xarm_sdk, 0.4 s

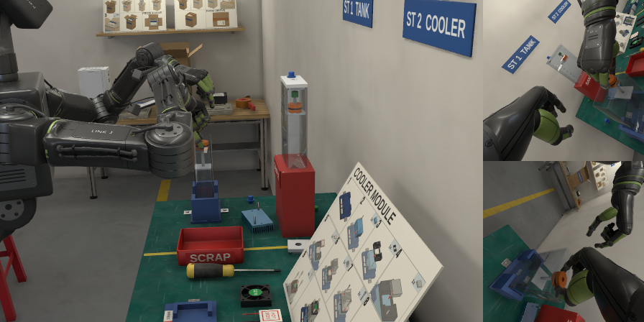R 470 20 990, 43 -10 -90, 24 97 1, 16, tips 15 26 124, 16 68 125, 7 45 63, -10 43 56, -22 42 51. L 519 156 1053, 42 -15 -89, -55 74 -39, 16, tips 15 -25 124, 15 -68 125, 6 -44 75, -10 -40 66, -22 -39 59. Base. Camera 176 -1364 1389, 27 91 -31, 96 -29 -3
right.set_servo_cartesian([470.1, 20.2, 990.5, 179.4, 26.0, 165.6])
right.set_gripper_position(140)
right.move_thumb(14.8, 26.0, 124.0)
right.move_index(15.5, 68.4, 125.3)
right.move_middle(6.6, 45.1, 62.9)
right.move_ring(-10.1, 43.0, 55.8)
right.move_little(-21.9, 41.7, 51.2)
left.set_servo_cartesian([519.2, 156.0, 1053.1, -156.6, 13.4, -137.8])
left.set_gripper_position(141)
left.move_thumb(14.8, -25.3, 124.2)
left.move_index(14.9, -68.4, 125.0)
left.move_middle(6.4, -43.9, 74.6)
left.move_ring(-10.1, -40.1, 66.2)
left.move_little(-21.7, -39.3, 59.3)
base.move(0.0, 0.0, 0.0)

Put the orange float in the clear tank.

right.set_servo_cartesian([470.1, 20.1, 984.4, 179.4, 26.0, 165.6])
right.set_gripper_position(10)
right.move_thumb(16.8, 36.0, 122.0)
right.move_index(16.7, 58.6, 123.0)
right.move_middle(6.6, 45.1, 62.8)
right.move_ring(-10.4, 42.4, 55.9)
right.move_little(-21.3, 41.1, 51.4)
left.set_servo_cartesian([519.2, 155.8, 1053.1, -156.6, 13.4, -137.8])
left.move_thumb(14.6, -24.9, 123.8)
left.move_index(14.7, -68.7, 125.1)
left.move_middle(6.3, -43.9, 74.6)
left.move_ring(-10.1, -40.1, 66.4)
left.move_little(-21.5, -39.3, 59.3)
